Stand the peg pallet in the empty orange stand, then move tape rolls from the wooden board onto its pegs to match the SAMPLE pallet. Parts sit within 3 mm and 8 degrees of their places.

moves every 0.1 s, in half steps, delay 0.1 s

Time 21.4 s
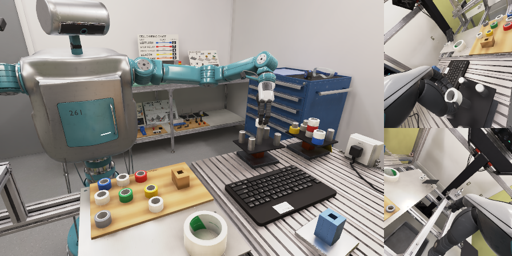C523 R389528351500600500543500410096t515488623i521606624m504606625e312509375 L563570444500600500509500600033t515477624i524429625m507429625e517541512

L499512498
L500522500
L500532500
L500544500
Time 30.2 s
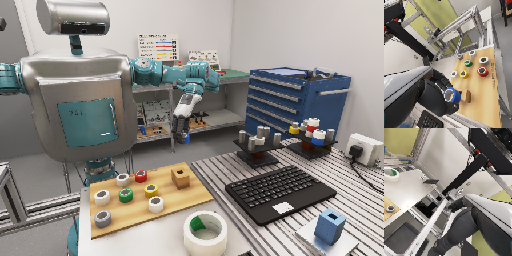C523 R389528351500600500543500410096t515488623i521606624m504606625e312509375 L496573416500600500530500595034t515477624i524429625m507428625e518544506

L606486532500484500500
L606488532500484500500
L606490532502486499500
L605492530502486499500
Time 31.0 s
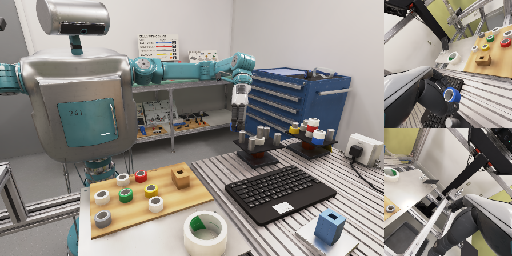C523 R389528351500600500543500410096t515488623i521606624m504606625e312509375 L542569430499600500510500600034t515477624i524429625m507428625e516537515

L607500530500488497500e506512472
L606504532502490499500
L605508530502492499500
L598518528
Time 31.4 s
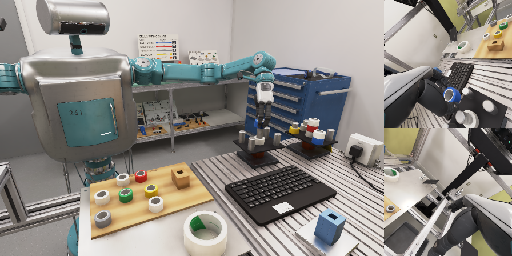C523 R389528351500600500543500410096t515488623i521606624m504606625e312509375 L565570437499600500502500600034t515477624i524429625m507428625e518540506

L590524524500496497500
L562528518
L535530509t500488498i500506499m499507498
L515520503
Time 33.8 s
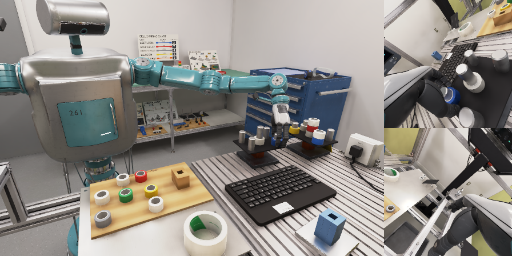C523 R389528351500600500543500410096t515488623i521606624m504606625e312509375 L579590441500600500501500600047t514484625i524422625m506422625e518546493

L500484500t501500500
L500464500
L495438496
L484418489m501500500
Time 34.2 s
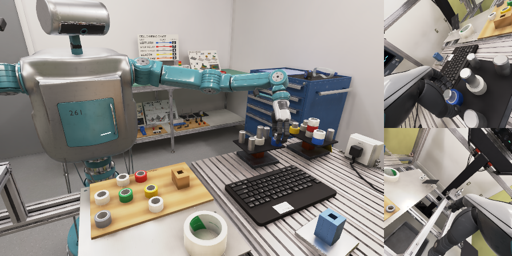C523 R389528351500600500543500410096t515488623i521606624m504606625e312509375 L579583440500600500501500600048t515485625i524422625m506422625e519543494

L459426474e503484530
L433446456500502500500e499494544
L415468447501504502500
L407482443500506503500
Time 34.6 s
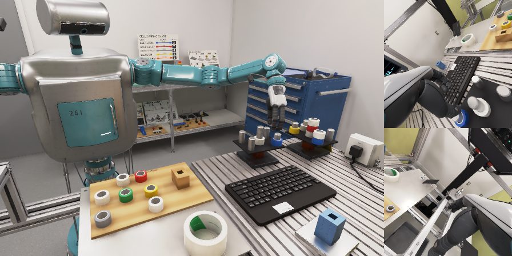C523 R389528351500600500543500410096t515488623i521606624m504606625e312509375 L566570432501600501502499600048t515485625i524422625m507422625e519541501

L406494441498508501500
L408500440498508501500
L408504440498508501500
L408508440498510501500
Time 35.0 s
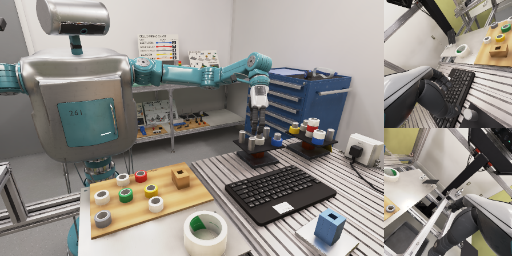C523 R389528351500600500543500410096t515488623i521606624m504606625e312509375 L546570420501600501507499600048t515485625i524422625m507422625e518543503

L409510442498512501500
L409512442500512503500
L409514442500512503500e499516463
L410516440500512500500
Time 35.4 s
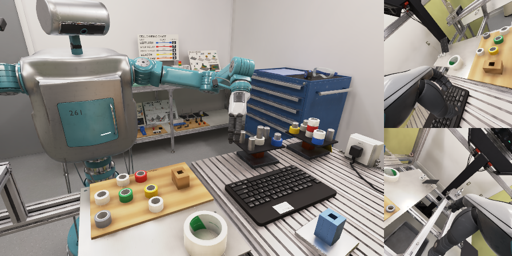C523 R389528351500600500543500410096t515488623i521606624m504606625e312509375 L529572409500600500515500599048t515485625i524422625m507422625e518546498

L412518442500512500500
L410522443498512501500
L410524443498512501500
L410526443500512500500
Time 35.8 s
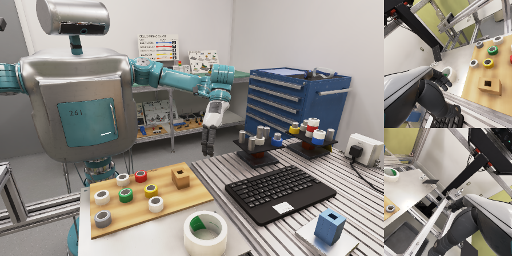C523 R389528351500600500543500410096t515488623i521606624m504606625e312509375 L507577395500600500525500597048t515485625i524422625m507422625e516552485

L413528444500510500500
L413530444498510501500
L414534445498508501500
L415540447500506500500
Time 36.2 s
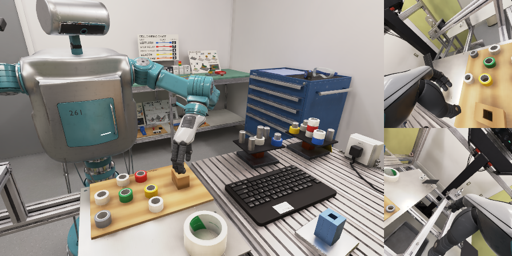C523 R389528351500600500543500410096t515488623i521606624m504606625e312509375 L488584383500600500531500595048t515485625i524422625m507422625e511558471

L421546450500506500500
L430550456e471522457
L454546470497502500500
L478536484
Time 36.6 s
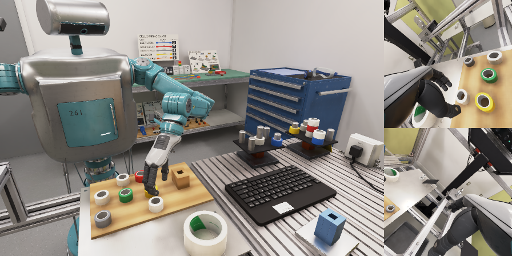C523 R389528351500600500543500410096t515488623i521606624m504606625e312509375 L474594373500600500534500594048t515485625i524422625m507422625e505563461

L492522496
L500508500500500500500
L500500500
hold
hold
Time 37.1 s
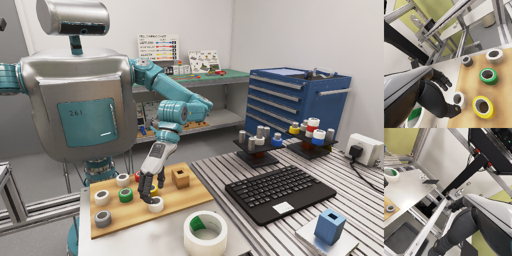C523 R389528351500600500543500410096t515488623i521606624m504606625e312509375 L473596373500600500534500594048t515485625i524422625m507422625e504564461

hold
L501512502
L501528502
L500540500
L499542498t500497500i499503500m500503500
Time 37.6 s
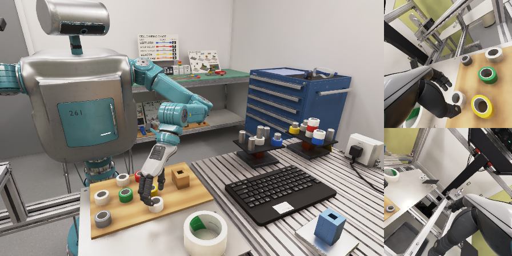C523 R389528351500600500543500410096t515488623i521606624m504606625e312509375 L473600373500600500534500594048t515485625i524422625m507422625e504566462

L500532500t500494500i499505500m500505500
L500518500i500505500m500505500
Lt500495500i500505500m500505500
Lt500495500i500505500m500505500
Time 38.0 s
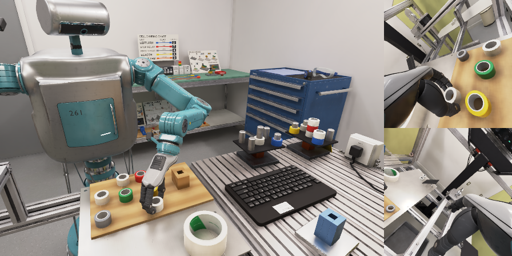C523 R389528351500600500543500410096t515488623i521606624m504606625e312509375 L473606373500600500534500594039t515480625i524426625m507426625e503568463

L500500500t500500499i500505500m500502500
Lt500497499i500501499
L501498502t500492498i500502499m499503498
L505484506t501486497i499504499m499505498
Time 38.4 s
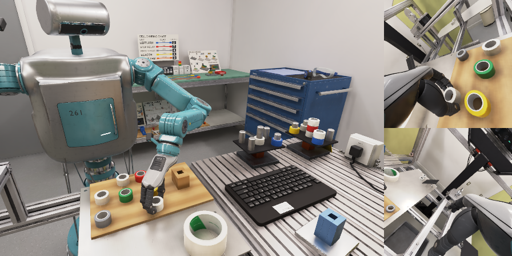C523 R389528351500600500543500410096t515488623i521606624m504606625e312509375 L473606373500600500534500594036t515480624i524429625m507428626e503568463

L513468513t501486497i499506499m500506498
L532454531
L552446551t501488498
L565444564
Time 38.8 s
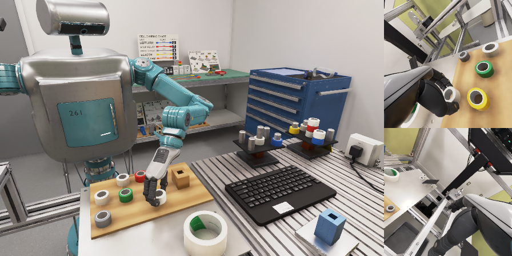C523 R389528351500600500543500410096t515488623i521606624m504606625e312509375 L478598378500600500534500594034t515477624i524429625m507428625e508564469

L568448568
L571454572
L572458573
L575460573
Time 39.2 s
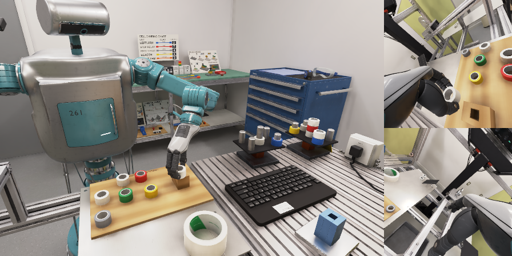C523 R389528351500600500543500410096t515488623i521606624m504606625e312509375 L490589391500600499534500594034t515477624i524429625m507428625e514559481

L575462573
L576466575
L576466575
L576470575
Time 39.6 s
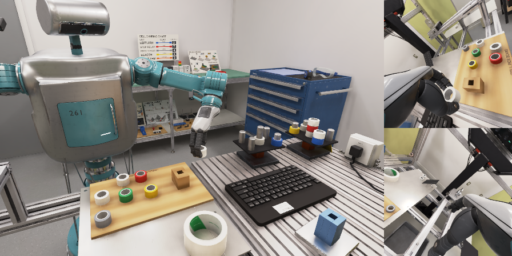C523 R389528351500600500543500410096t515488623i521606624m504606625e312509375 L509580409500600499534500594034t515477624i524429625m507428625e518548502

L577472577
L577474577
L577478577
L579484578
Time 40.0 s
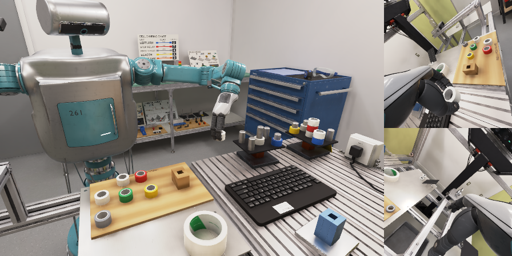C523 R389528351500600500543500410096t515488623i521606624m504606625e312509375 L523574423500600499534500594033t515477624i524429625m507428625e517540512

L579488578
L575500576
L567512570
L548522549
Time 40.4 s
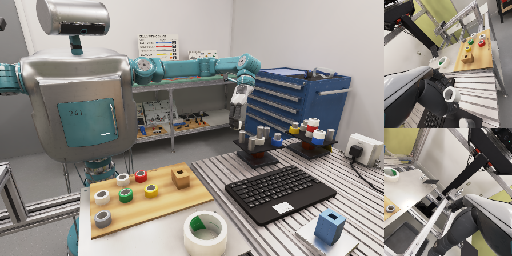C523 R389528351500600500543500410096t515488623i521606624m504606625e312509375 L542572442500600499534501594033t515477624i524429625m507428625e514529522

L525528526
L510518510
hold
hold
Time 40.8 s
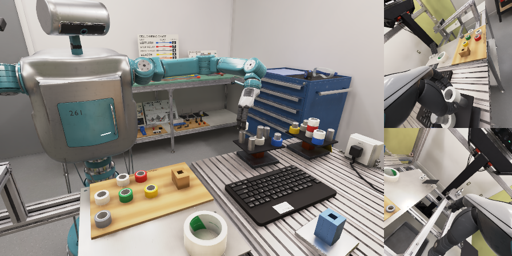C523 R389528351500600500543500410096t515488623i521606624m504606625e312509375 L547576447500600500534500594033t515477624i524429625m507428625e514529523

hold
L499508498
L500514497
L502520499
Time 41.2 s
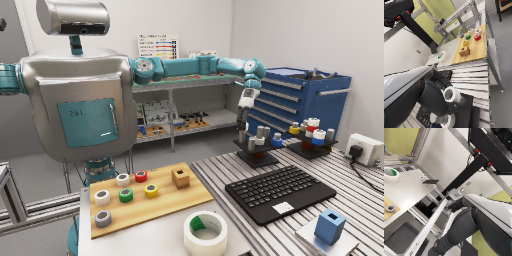C523 R389528351500600500543500410096t515488623i521606624m504606625e312509375 L547578447500600500534500594033t515477624i524429625m507428625e514529523

L500526500
L498538501
L500546500
L500546500
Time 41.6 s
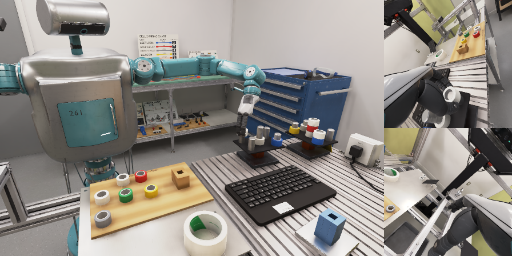C523 R389528351500600500543500410096t515488623i521606624m504606625e312509375 L547586447500600500534500594034t515477624i524429625m507428625e514530523

L500536500t500491498i499505499m500505499
L500522500t500497500i500502500m500502500
L500508500t500501500i500499500m500499500
Lt500501500i500498500
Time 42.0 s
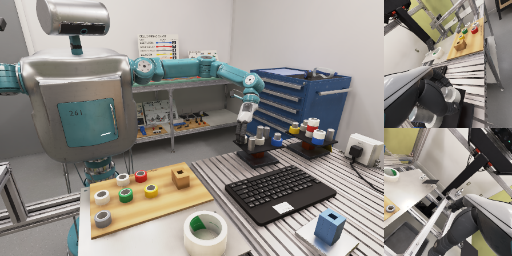C523 R389528351500600500543500410096t515488623i521606624m504606625e312509375 L547591447500600500534500594035t515479624i524428625m507428625e514531522

Lt500501500i500498500m500498500
Lt500502500i500497500m500497500
Lt500505500i500496500m500495500
Li500496500
hold
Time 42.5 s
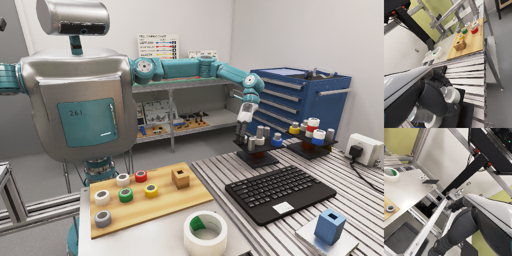C523 R389528351500600500543500410096t515488623i521606624m504606625e312509375 L547591447500600500534500594043t515482624i524424625m507424625e514531522

L500498500
L500482500
L499462498
L494434495
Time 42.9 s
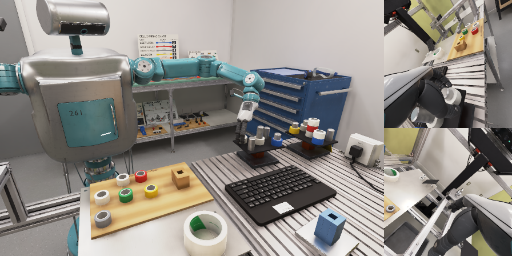C523 R389528351500600500543500410096t515488623i521606624m504606625e312509375 L547587447500600500534500594047t515484624i524423625m507422625e514530523

L482416486
L453428466
L427458445
L413484434
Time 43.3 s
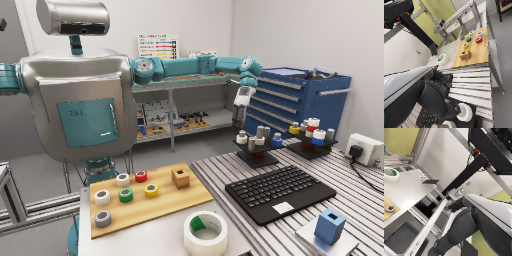C523 R389528351500600500543500410096t515488623i521606624m504606625e312509375 L540573442500600500534500594047t515484624i524423625m507422625e514529523

L409500432
L409510432
L410516433e512542457
L410522433e511546449
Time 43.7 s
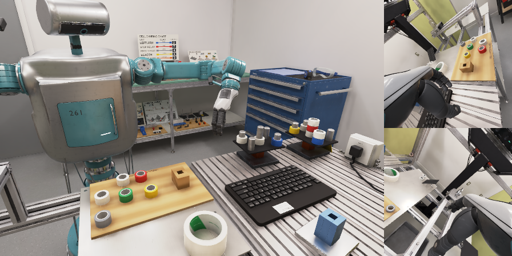C523 R389528351500600500543500410096t515488623i521606624m504606625e312509375 L520574427500600500534499594047t515484624i524423625m507422625e516535518

L410524433e509548440
L411528435
L411530435
L411532435
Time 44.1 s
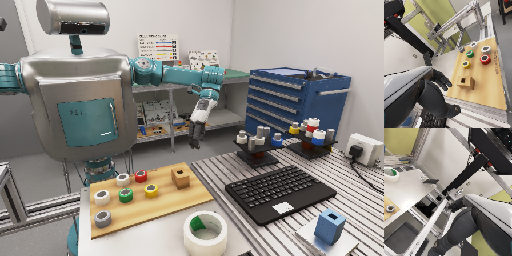C523 R389528351500600500543500410096t515488623i521606624m504606625e312509375 L499580411500600500534499594047t515484624i524423625m507422625e517549501

L411534435
L414538435
L415538437
L418540440
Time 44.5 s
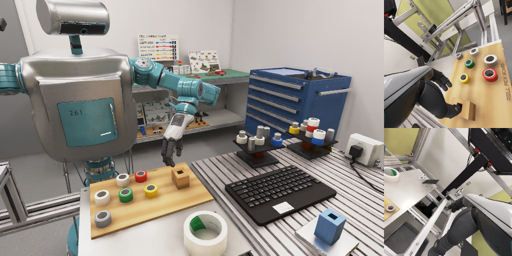C523 R389528351500600500543500410096t515488623i521606624m504606625e312509375 L480588397500600500534499594047t515484624i524423625m507422625e514560483

L423542443
L442536459
L465526474
L484514489
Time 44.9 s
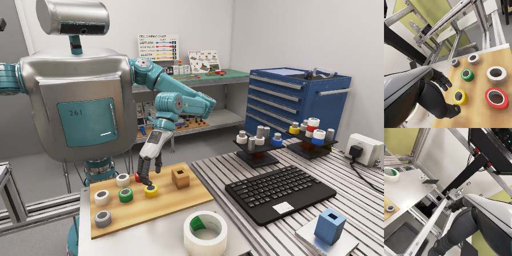C523 R389528351500600500543500410096t515488623i521606624m504606625e312509375 L467595388500600500534500594047t515484624i524423625m507422625e508566472

L496506498
hold
hold
L502512499
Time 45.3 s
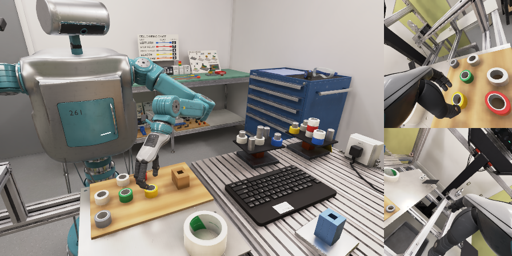C523 R389528351500600500543500410096t515488623i521606624m504606625e312509375 L467596387500600500534500594047t515484624i524423625m507422625e507567471

L502526499
L500540500
L498542501t500496500i500503500m500503500
L498532501t500494500i500505500m500505500
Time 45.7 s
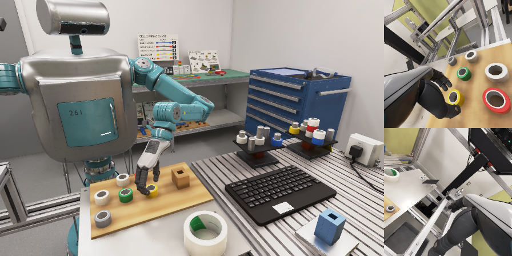C523 R389528351500600500543500410096t515488623i521606624m504606625e312509375 L467604387500600500534500594046t515484624i524423625m507422625e506570473

L500518500t500494500m500505500
Lt500495500i500505500m500505500
Lt500496500i500505500m500505500
L500502500t500501500i500502500m499500500
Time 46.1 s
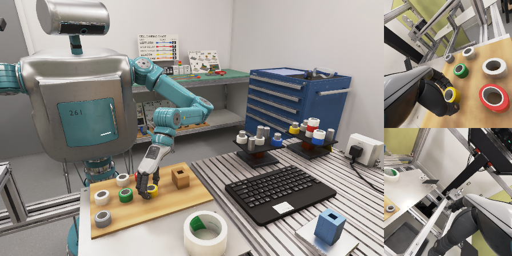C523 R389528351500600500543500410096t515488623i521606624m504606625e312509375 L467606387500600500534500594035t515479625i524429625m507428626e506571474

Lt500496499m500502499
Lt501490498i499503499m500503498
Lt501486497i499505499m500506498
L501490502
L503474500i499506499m500506499
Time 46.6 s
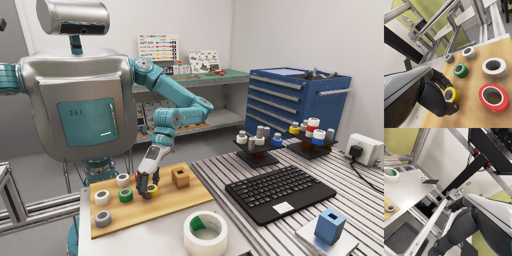C523 R389528351500600500543500410096t515488623i521606624m504606625e312509375 L467606387500600500534500594034t515477624i524429625m506428625e506570474

L519456508e516472505
L546442523
L572440537500498500500
L586448545
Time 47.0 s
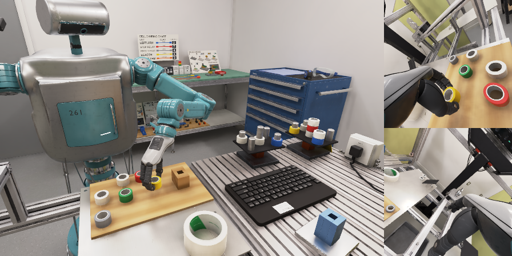C523 R389528351500600500543500410096t515488623i521606624m504606625e311509375 L471598389500600500534500594034t515477624i524429625m507428625e509565476

L592458547501496502500
L597464549501494502500
L598468551500492500500
L598470551500492500500
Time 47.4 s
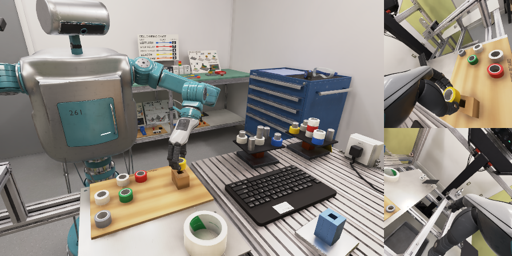C523 R389528351500600500543500410096t515488623i521606624m504606625e311509375 L491588400500600500531500595034t515477624i524429625m507428625e515556490

L598472551502492499500
L599474549502492499500
L598476551500492500500
L599478552500492500500
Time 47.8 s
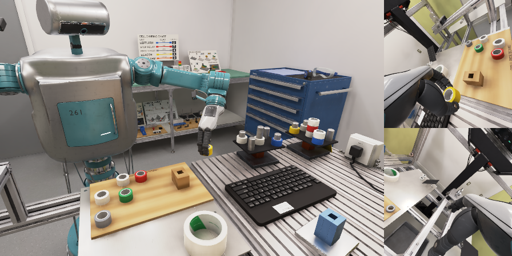C523 R389528351500600500543500410096t515488623i521606624m504606625e311509375 L515581412500600500525500597034t515477624i524429625m507428625e517546506

L601480551502492499500
L601484551502492499500
L598486551500494500500
L595488550500496500500
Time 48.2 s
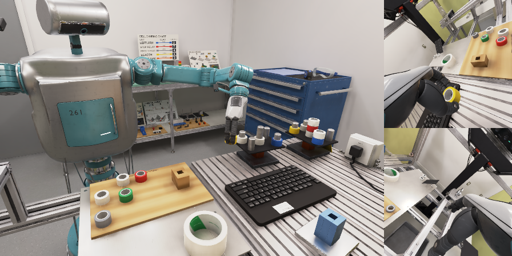C523 R389528351500600500543500410096t515488623i521606624m504606625e311509375 L536577423500600500519500598034t515477624i524429625m507428625e517542511

L582494543
L558502529502498499500
L532506515
L512504506
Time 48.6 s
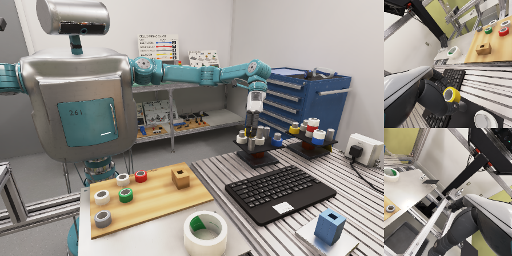C523 R389528351500600500543500410096t515488623i521606624m504606625e311509375 L551576431499600500518501598034t515477624i524429625m507428625e517542510

hold
hold
L499506498
L499512498
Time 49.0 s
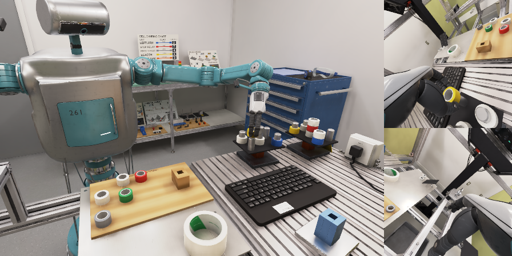C523 R389528351500600500543500410096t515488623i521606624m504606625e311509375 L552576431500600500518500598034t515477624i524429625m507428625e517542509

L500520500
L500526500
L500536500e499498506
L500546500
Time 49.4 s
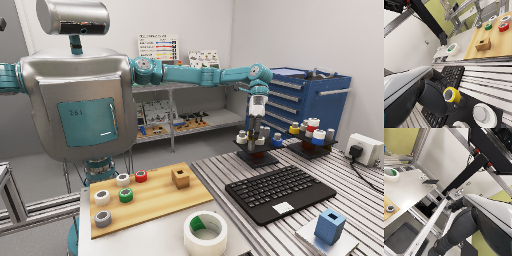C523 R389528351500600500543500410096t515488623i521606624m504606625e312509375 L552580431500600500518500598034t515477624i524429625m507428625e517543510

L500544500
L500538500t500491498i500505499m500505498
L500522500t500497500i500502500m500502500
L500510500t500501500i500499500m500499500
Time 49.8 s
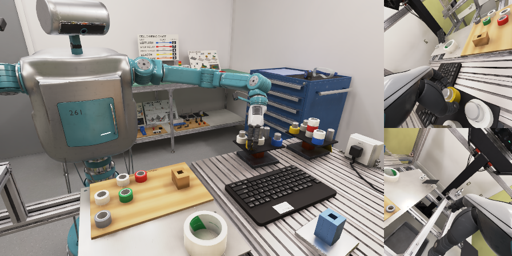C523 R389528351500600500543500410096t515488623i521606624m504606625e312509375 L552590431500600500518500598034t515477624i524429625m507428625e517544511

Lt500501500i500498500m500498500
Lt500501500i500498500m500498500
Lt500502500i500497500m500497500
Lt500505500i500495500m500496500
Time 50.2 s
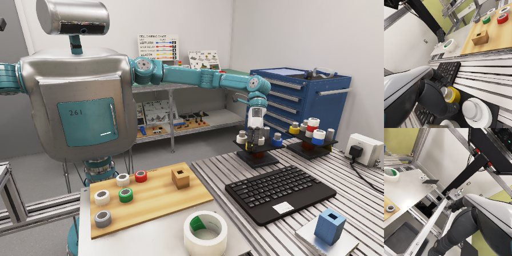C523 R389528351500600500543500410096t515488623i521606624m504606625e312509375 L552591431500600500518500598037t515479624i524427625m507426625e517544511

Lt500504500
Lt500503500
L500496500
L500482500
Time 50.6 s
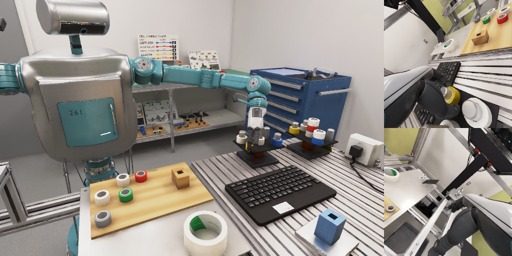C523 R389528351500600500543500410096t515488623i521606624m504606625e312509375 L552591431500600500518500598046t515483624i524422625m507422625e517544511

L494466499t500501500
L472446494
L446436486
L420446479500502500500
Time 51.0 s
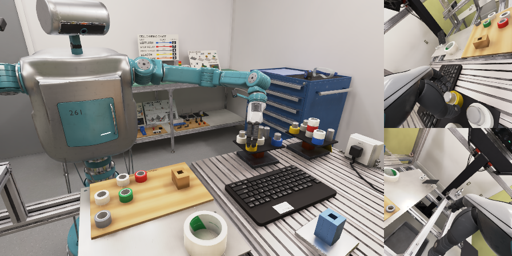C523 R390528351500600500543500410096t515488623i521606624m504606625e312509375 L548582430500600500518500598047t515484624i524422625m507422625e517540513

L402464475500504500500
L395482473498504501500
L392492472500506503500
L392498472500506503500
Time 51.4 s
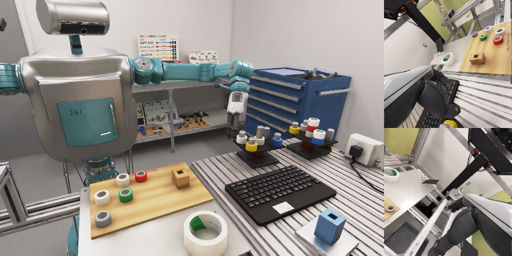C523 R389528351500600500543500410096t515488623i521606624m504606625e312509375 L527575425501600500520500598047t515484624i524422625m507422625e516537516

L391502471498508501500
L392508472500508500500
L392512472501508502500
L394516471500508503500
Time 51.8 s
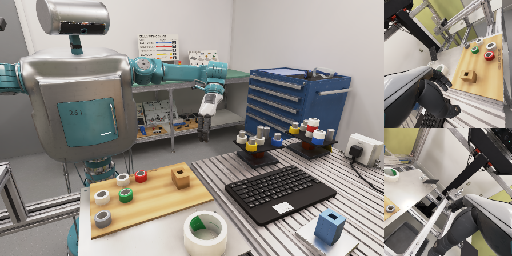C523 R389528351500600500543500410096t515488623i521606624m504606625e312509375 L504576419501600500525500597047t515484624i524422625m507422625e517543510

L395520473498508501500e502536448
L395524473500508500500
L395526473500506500500
L396532474498506501500
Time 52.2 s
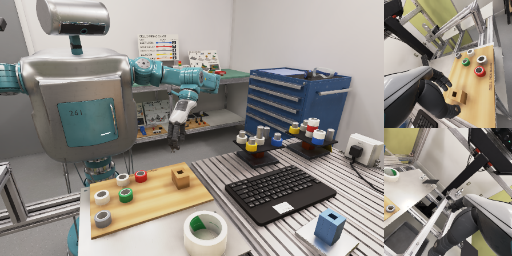C523 R389528351500600500543500410096t515488623i521606624m504606625e312509375 L484580414500600500530500595047t515484624i524422625m507422625e517549501

L399538475498506501500
L408546476
L420552479500502500500
L445548487500502500500
